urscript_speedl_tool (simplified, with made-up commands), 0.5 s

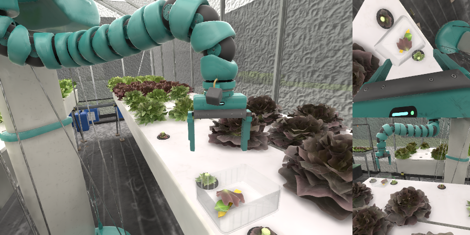R 90 188 395, 0 100 0, -100 0 9, 110. Camera 350, -2 28 96, 100 6 0

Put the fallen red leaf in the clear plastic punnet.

halt
